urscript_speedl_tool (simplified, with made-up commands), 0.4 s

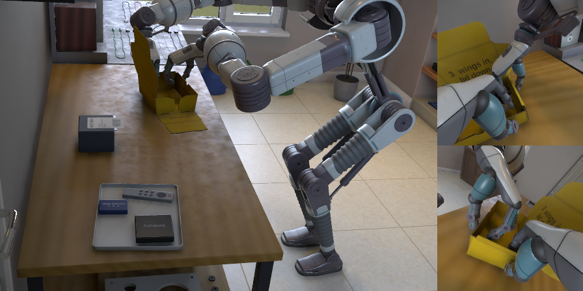R -192 830 2014, 2 100 -6, 26 -7 -96, 15, tips 18 40 153, 30 74 154, 7 77 154. L -90 809 2020, -11 97 23, 93 1 38, 29, tips 22 -33 153, 30 -81 154, 6 -84 154. Base. Camera 1633, 4 48 88, 100 -9 0

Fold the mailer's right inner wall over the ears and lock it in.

right: speedl(in_tool([0.000, 0.000, 0.000, 0.00, 0.00, 0.00]), a=5)
right: rq_move(254)
right: set_thumb([0.000, 0.000, 0.000])
right: set_index([0.000, 0.000, 0.000])
right: set_middle([0.000, 0.000, 0.000])
left: speedl(in_tool([0.000, -0.016, 0.001, 0.00, 0.00, 0.00]), a=5)
left: rq_move(215)
left: set_thumb([0.000, -0.003, 0.000])
left: set_index([0.000, 0.000, 0.000])
left: set_middle([0.000, 0.000, 0.000])
set_base([0.000, 0.000, 0.000])
